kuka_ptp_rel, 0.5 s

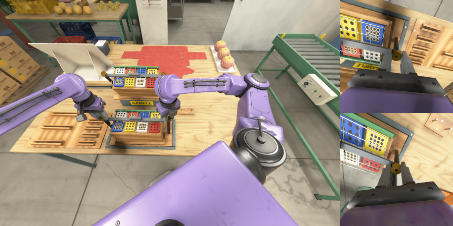R joints 75 61 108 134 -51 -121 -68, 363 -177 181, 0 1 -100, 4 -100 0, 27. L joints 106 29 72 89 -47 -96 57, 537 103 182, 0 0 -100, 48 88 0, 27. Torso joints 769. Base. Head -31 57. Camera 111 -36 664, 47 -28 -83, -51 -86 0

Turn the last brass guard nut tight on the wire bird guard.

R: PTP_REL {A1 8.03, A2 0.65, A3 -8.14, A4 -0.04, A5 -0.80, A6 5.03, A7 56.37}
R: GRIP(19.1)
L: PTP_REL {A1 -7.92, A2 1.38, A3 10.21, A4 0.23, A5 -3.70, A6 -7.93, A7 -53.31}
L: GRIP(18.8)
